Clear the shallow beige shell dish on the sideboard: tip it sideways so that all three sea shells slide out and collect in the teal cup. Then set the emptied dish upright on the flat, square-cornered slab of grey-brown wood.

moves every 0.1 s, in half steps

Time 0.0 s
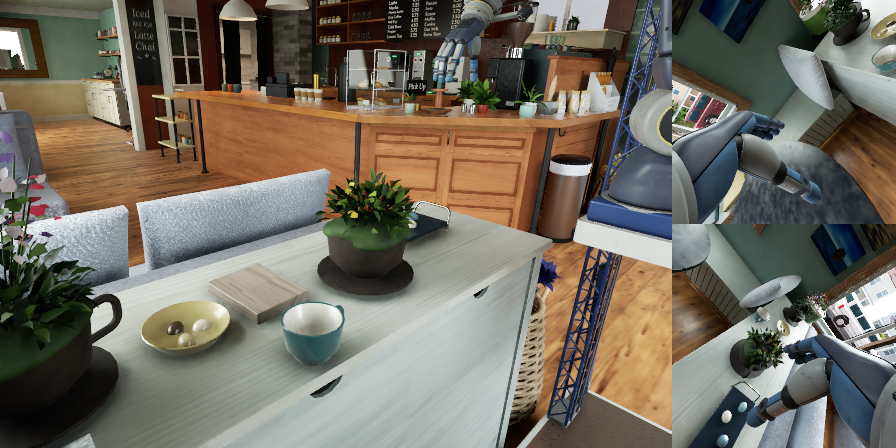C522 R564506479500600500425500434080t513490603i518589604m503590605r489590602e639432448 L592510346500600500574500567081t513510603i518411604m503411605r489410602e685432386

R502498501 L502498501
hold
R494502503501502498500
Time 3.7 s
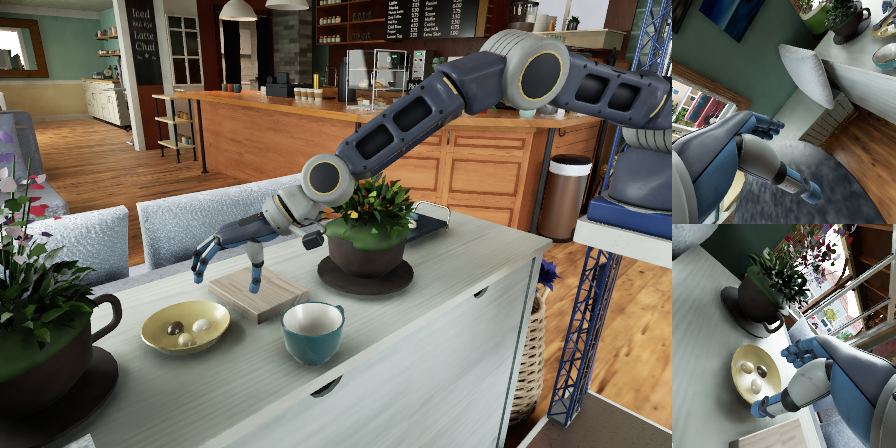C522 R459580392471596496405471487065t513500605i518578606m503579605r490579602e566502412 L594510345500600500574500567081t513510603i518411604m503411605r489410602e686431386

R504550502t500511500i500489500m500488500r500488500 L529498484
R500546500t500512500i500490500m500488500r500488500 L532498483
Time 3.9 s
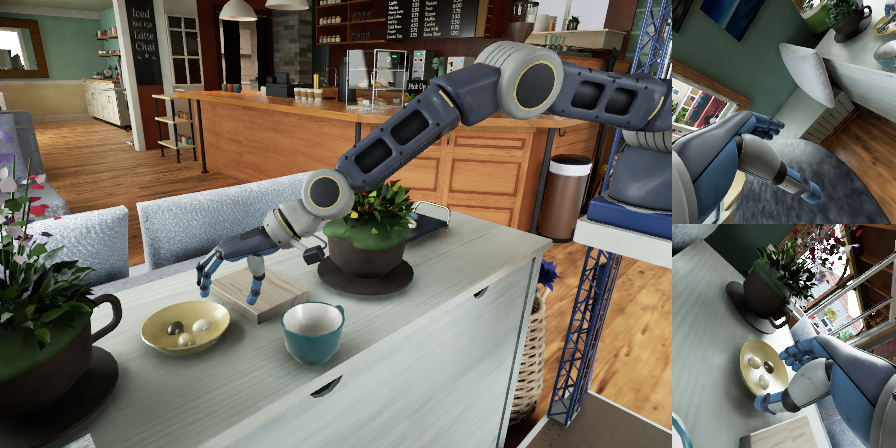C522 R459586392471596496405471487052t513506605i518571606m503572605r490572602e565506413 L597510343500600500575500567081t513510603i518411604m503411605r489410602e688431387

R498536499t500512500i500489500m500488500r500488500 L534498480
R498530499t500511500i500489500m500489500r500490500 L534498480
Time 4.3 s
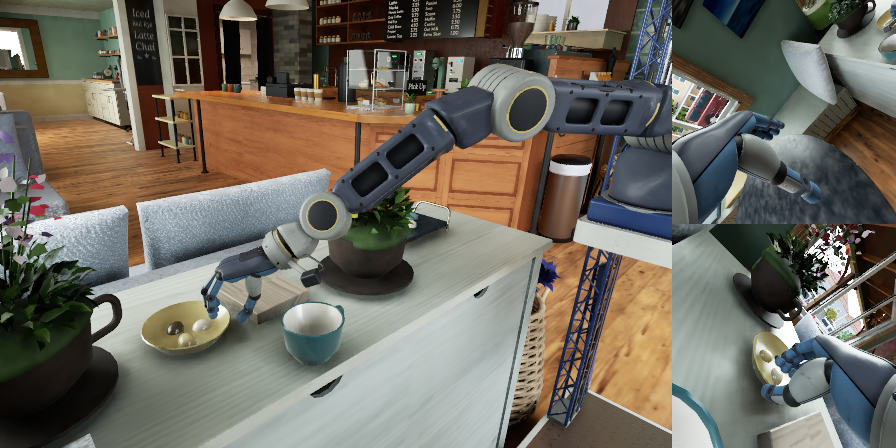C522 R458594392471596496405471487026t513519605i518559606m503559605r490559602e564514413 L604510338500600500574500567081t513510603i518411604m503411605r489410602e692431388

R493520501i500497500m500499500r500498500 L534500480
R494518499t500506498i500495498m500496499 L531498480
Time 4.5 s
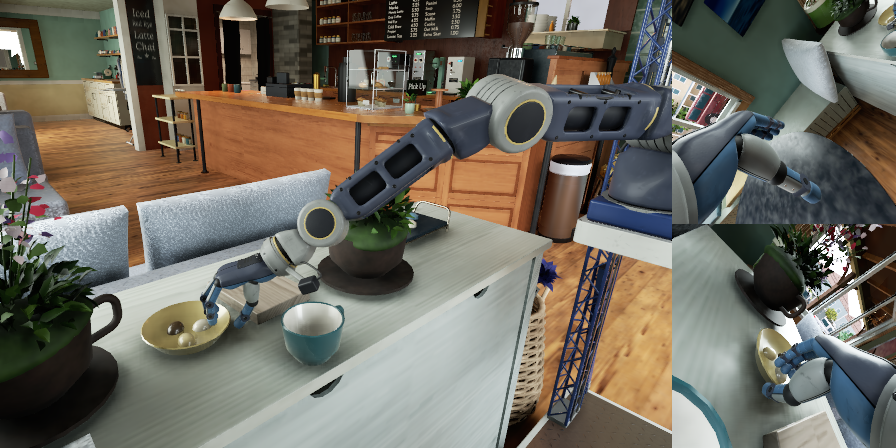C522 R457596392471596496405471487024t513520605i518557606m503558605r490558602e564518413 L608510336500600500575500567081t513510603i518411604m503411605r489410602e694431388

R494516499t500501500i500500499m500499500 L529498484
R496512500i500501500 L525498487
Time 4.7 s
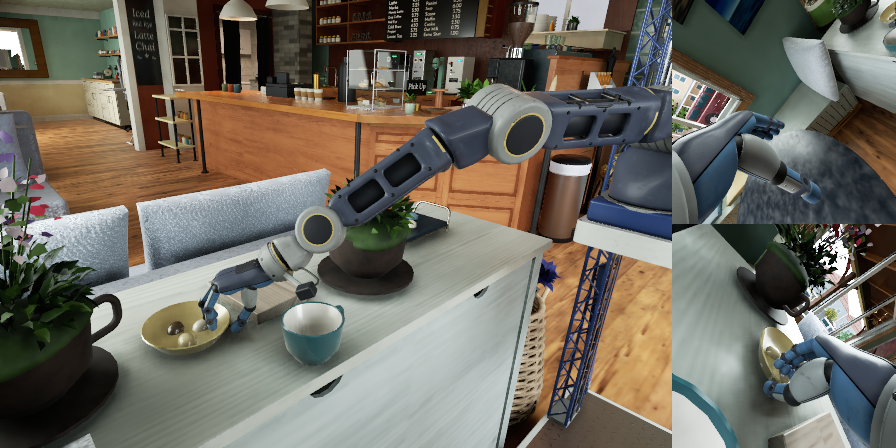C522 R456598391471596496405471487019t513523604i518555604m503556605r490557602e564522412 L610510334500600500575500567081t513510603i518411604m503411605r489410602e695431388

R497508501 L519498490
L512498495
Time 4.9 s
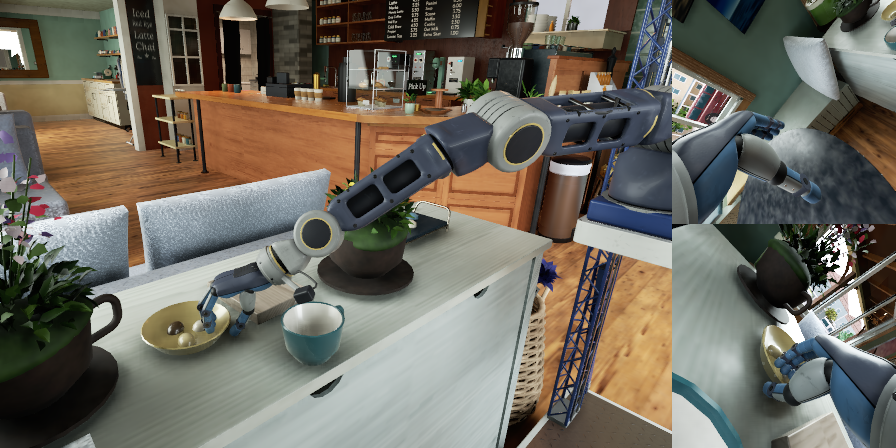C522 R456600391471596496405471487022t512521605i518557605m503556605r490557602e564524412 L612510332500600500574500567081t513510603i518411604m503411605r489410602e696431389

hold
hold
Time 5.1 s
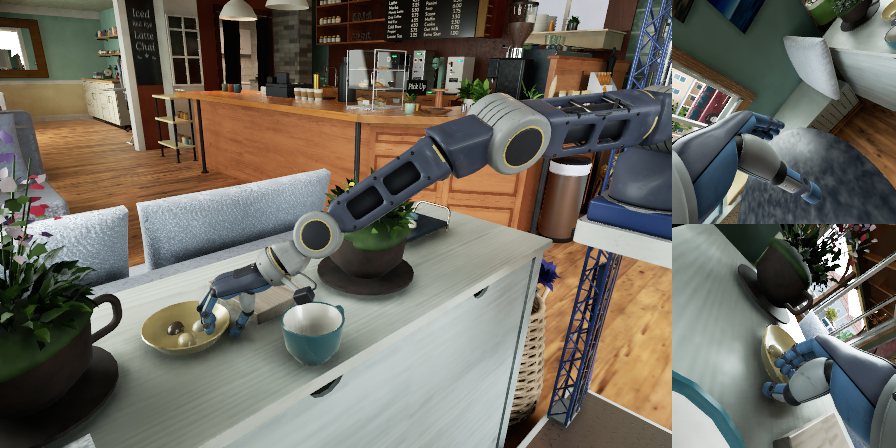C522 R456600391471596496405471487022t512521605i518557605m503557605r490557602e564524412 L613510332500600500574500567081t513510603i518411604m503411605r489410602e697431389

R502498501
hold
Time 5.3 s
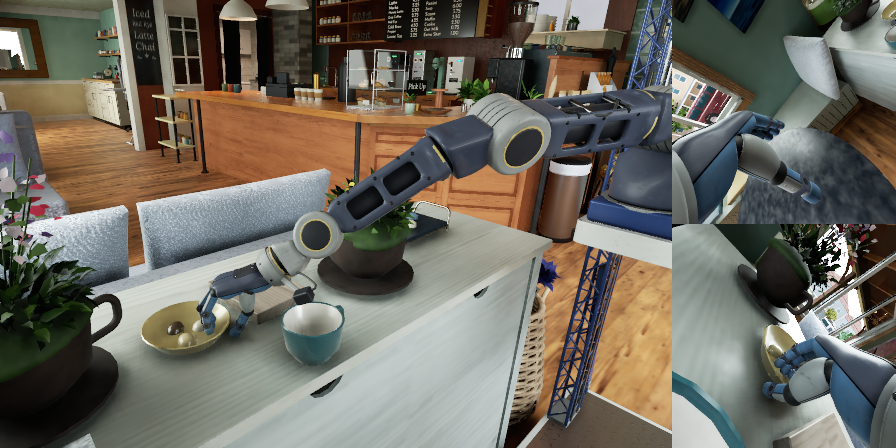C522 R456600391471596496405471487022t512521605i518557605m503557605r490557602e564525412 L613510332500600500574500567081t513510603i518411604m503411605r489410602e697431389

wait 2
R502496501
R504494502 L504498502
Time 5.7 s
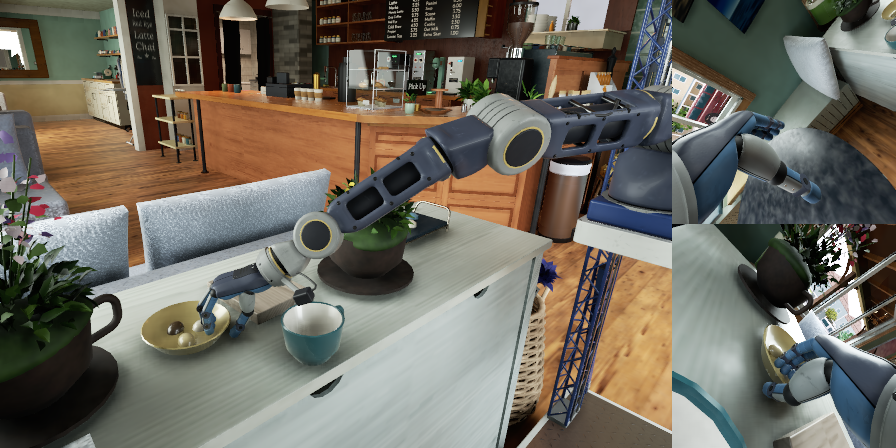C522 R456600391471596496405471487022t512521605i518557605m503557605r490557602e564525412 L613510332500600500574500567081t513510603i518411604m503411605r489410602e697431389

L504496502
hold
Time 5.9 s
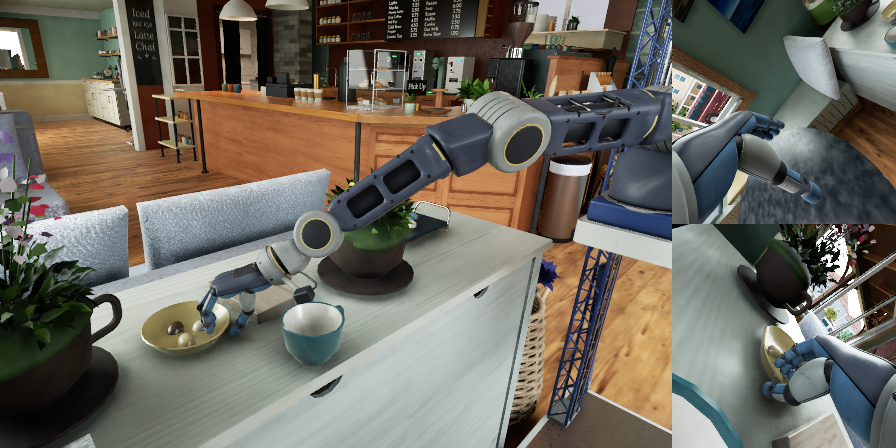C522 R456599391471596496405471487022t512521605i518557605m503557605r490557602e564524412 L613510332500600500574500567081t513510603i518411604m503411605r489410602e697431389

hold
hold
Rt500506500i500495500m500495500r500495500
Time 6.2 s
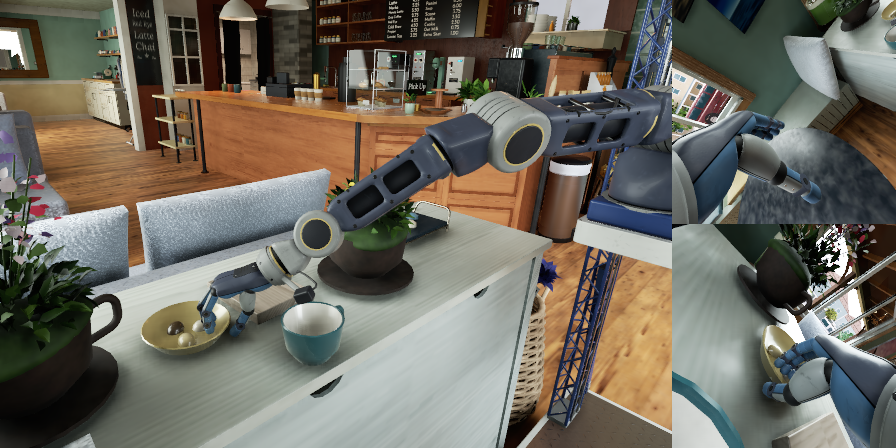C522 R456599391471596496405471487022t512521605i518557605m503557605r490557602e564524412 L613509332500600500574500567081t513510603i518411604m503411605r489410602e697431389

hold
Rt500506500i500495500m500495500r500495500
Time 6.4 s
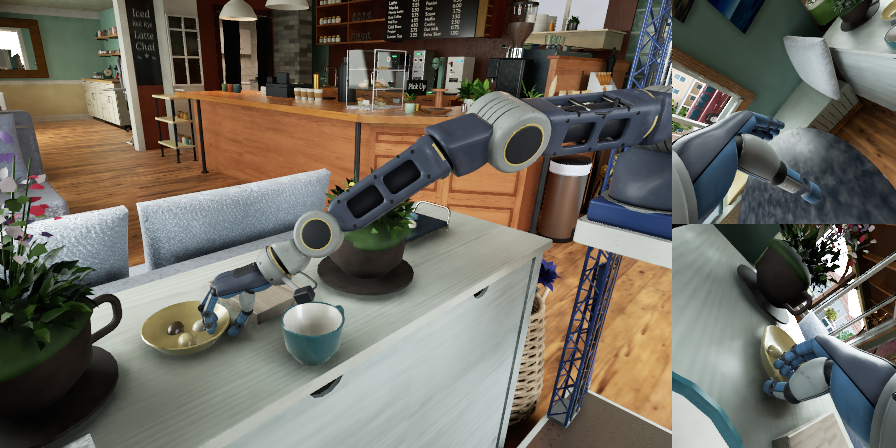C522 R456599391471596496405471487015t513525605i518553605m503553605r490554602e564524412 L613509332500600500574500567081t513510603i518411604m503411605r489410602e697431389

Rt500505500i500495500m500495500r500495500
Rt500505500i500495500m500495500r500495500
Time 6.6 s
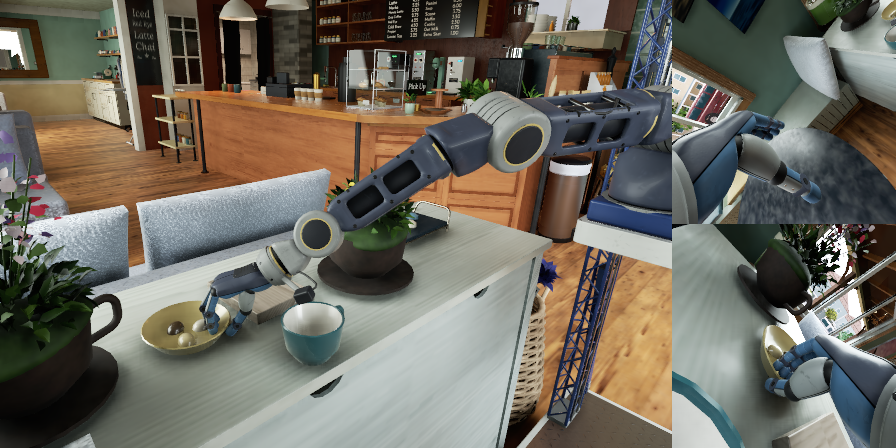C522 R456599391471596496405471487010t513528605i518551605m503551606r490551602e564524412 L613509332500600500574500567081t513510603i518411604m503411605r489410602e697431389

Rt500505500i500495500m500494500r500494500
Rt500505500i500499500m500494500r500494500
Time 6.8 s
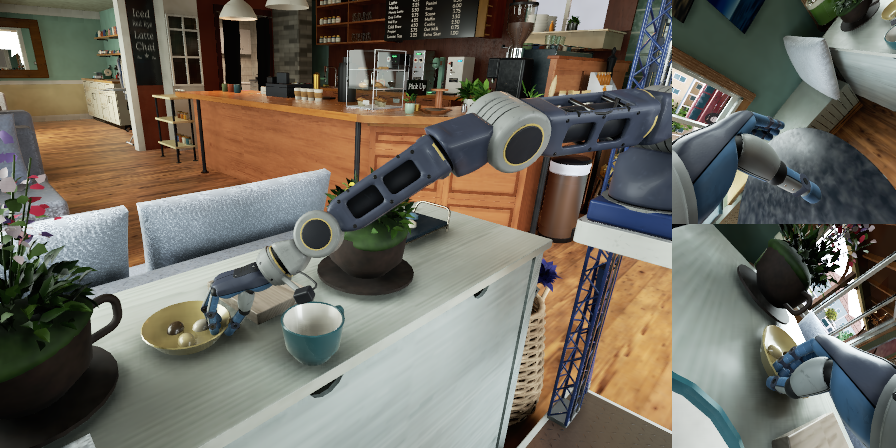C522 R456599391471596496405471487004t513531605i518549606m503547606r490548602e564524412 L613509332500600500574500567081t513510603i518411604m503411605r489410602e697431389

Rt500504500m500495500r500494500
Rt501513495i499492497m500498498r500495500
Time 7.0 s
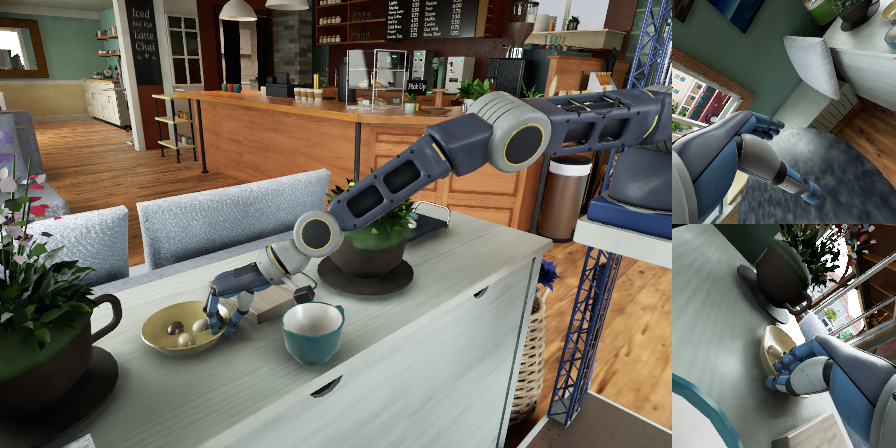C522 R456599391471596496405471487003t513531605i518549606m503545606r489546603e564524412 L613509332500600500574500567081t513510603i518411604m503411605r489410602e697431389

Rt502523489i499485494m500496496r501495498
R504498502t503524488m500495496r501494497
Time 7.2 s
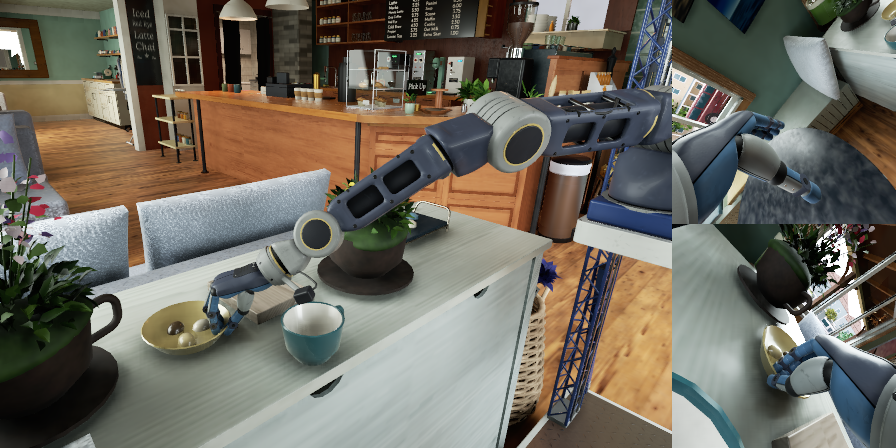C522 R456599391471596496405471487000t513533604i517547605m503543604r489545603e564524412 L613509332500600500574500567081t513510603i518411604m503411605r489410602e697431389

R504494502501500503500t503525487i499485493r501493497
R503490504499500506500t503527486i499484493
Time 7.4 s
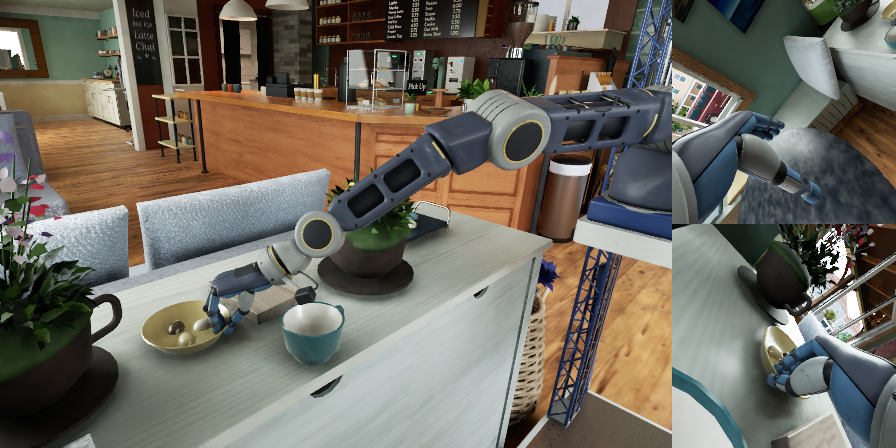C522 R456599391469595496406469487000t513534604i514546605m503543604r489544603e564523412 L613509332500600500574500567081t513510603i518411604m503411605r489410602e697431389

R504484505498500512500t503528485i501483492m501495497r501493497
R506474506497500519500
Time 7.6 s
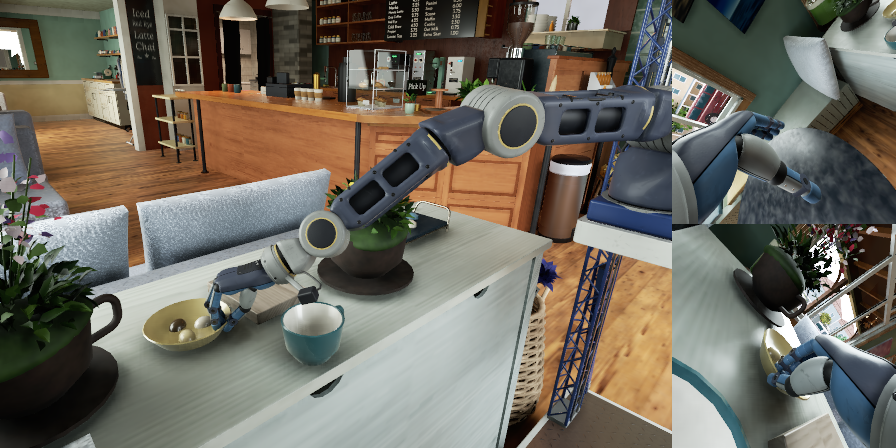C522 R456597392464593496408464487000t514534604i516546605m503543603r489543603e563520416 L613509332500600500574500567081t513510603i518411604m503411605r489410602e697431389

R506466501496500525500t502527485i500483492m501496498
R506464501495500527500
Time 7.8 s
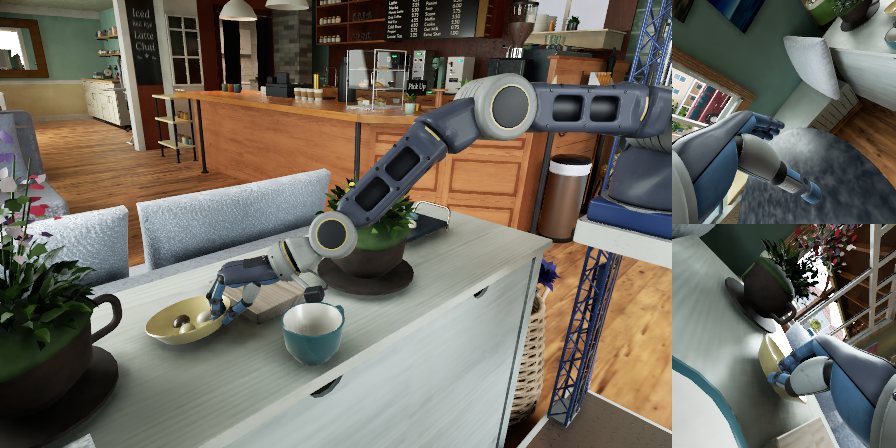C522 R456594392455589494412454488000t515535603i515547605m504543603r489542602e562516421 L613509332500600500574500567081t513510603i518411604m503411605r489410602e697431389

R509462500495500527500
R512460502496500525500t500525487i500480491e496478528
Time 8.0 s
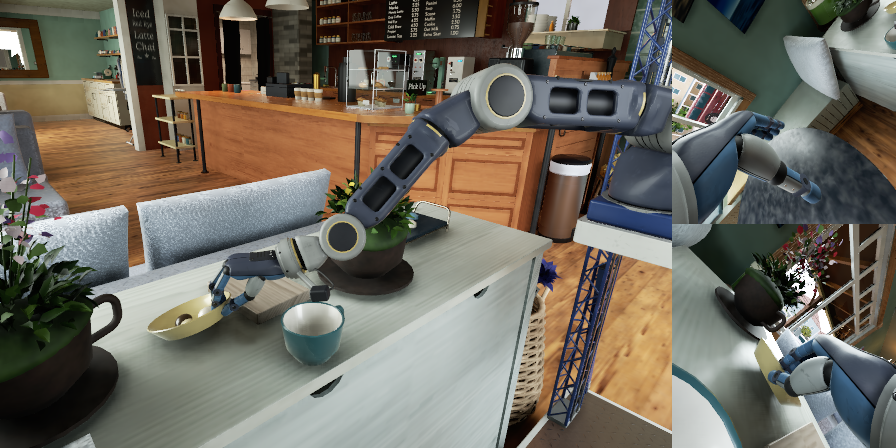C522 R457590392446584493417446488000t516537603i516548606m504543604r489542602e561513424 L613509332500600500574500567081t513510603i518411604m503411605r489410602e697431389

R520456504499500522500t499523487i500479490e499468522
R527450508501500519500
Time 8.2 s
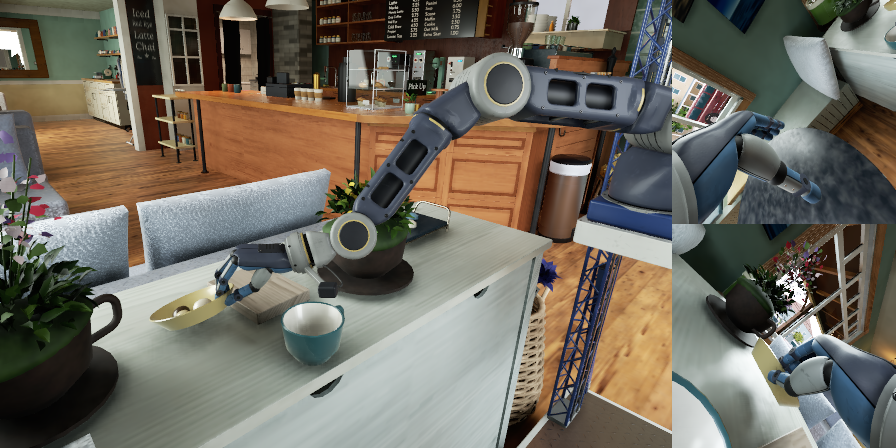C522 R459585392440580493421439488000t516536603i517549606m504543604r489542603e561510427 L613509332500600500574500567081t513510603i518411604m503411605r489410602e697431389

R537446511504498514500t497523488r501494497
R545448513506500510500
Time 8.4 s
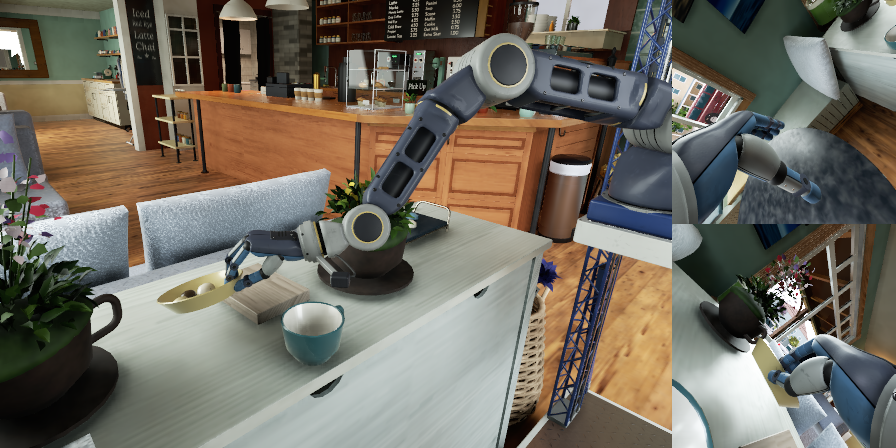C522 R463579394436577494424436487000t516536603i517549606m504543604r489542602e562503429 L613509332500600500574500567081t513510603i518411604m503411605r489410602e697431389

R554458513507500508500
R564470516508500507500
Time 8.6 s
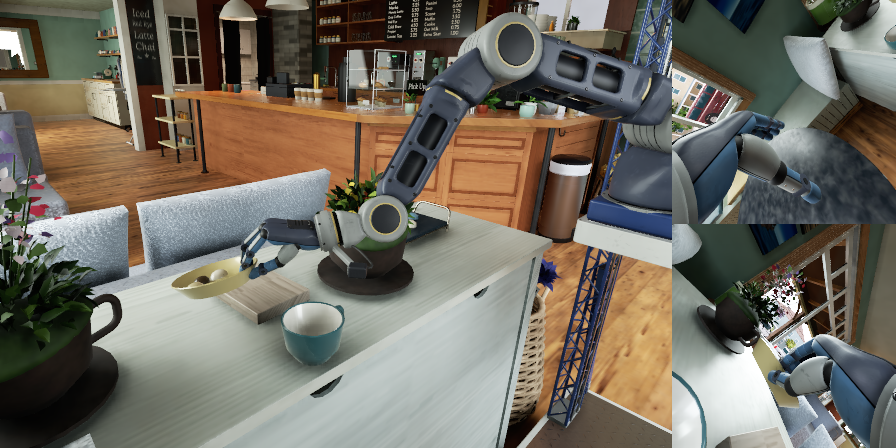C522 R470575395434575496426435485000t516536603i517548606m504543604r489542602e564496429 L613509332500600500574500567081t513510603i518411604m503411605r489410602e697431389

R573482521510500503500
R581492523511500501500t496523487m500496498r502494497
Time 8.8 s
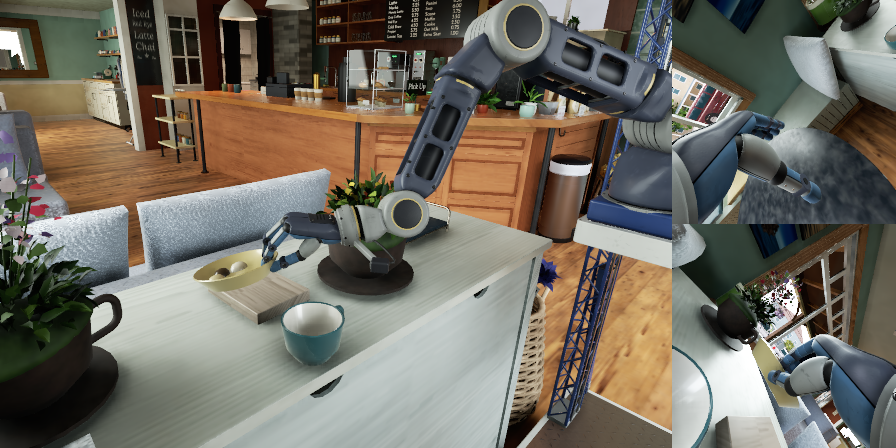C522 R478573397434575499426435482000t516536603i517548606m504543604r489542602e566490430 L613509332500600500574500567081t513510603i518411604m503411605r489410602e697431389

R583496522512500502500
R584498521512500502500e515466501
